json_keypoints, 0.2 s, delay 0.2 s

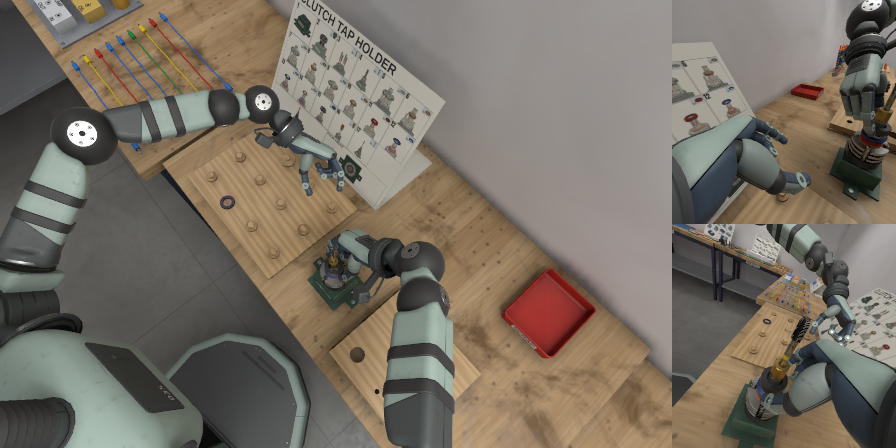R 474 -107 136, -43 20 -88, 40 92 1, 24, tips 12 14 104, 13 65 106, 6 37 62, -8 34 55. L 583 14 137, -48 -52 -70, -73 68 0, 31, tips 13 -9 104, 13 -70 105, 6 -36 62, -8 -34 56. Base. Camera 325 -253 847, 28 26 -93, 63 -77 -3
{"right": {"points": [525.4, -130.6, 241.7, 465.4, -127.2, 135.5, 483.3, -86.6, 136.0], "thumb": [12.3, 13.9, 104.5], "index": [12.7, 64.8, 105.6], "middle": [5.5, 36.8, 62.3], "ring": [-8.2, 33.9, 55.3]}, "left": {"points": [640.6, 76.4, 221.0, 563.7, 31.0, 136.8, 601.5, -3.9, 136.9], "thumb": [12.8, -8.9, 104.4], "index": [12.8, -69.6, 105.2], "middle": [5.6, -36.4, 62.0], "ring": [-8.2, -34.0, 55.5]}, "base": [0.0, 0.0, 0.000]}

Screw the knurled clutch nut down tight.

{"right": {"points": [528.8, -112.2, 241.4, 470.8, -127.2, 135.1, 475.3, -83.4, 135.5], "thumb": [12.2, 14.0, 104.5], "index": [13.0, 64.7, 105.5], "middle": [5.5, 36.6, 61.8], "ring": [-8.2, 33.9, 55.4]}, "left": {"points": [640.1, 77.6, 221.3, 563.3, 31.9, 137.2, 600.9, -2.8, 137.3], "thumb": [12.6, -9.1, 104.4], "index": [13.0, -69.7, 105.2], "middle": [5.6, -36.4, 62.1], "ring": [-8.2, -34.0, 55.6]}, "base": [-0.1, 0.2, 0.000]}
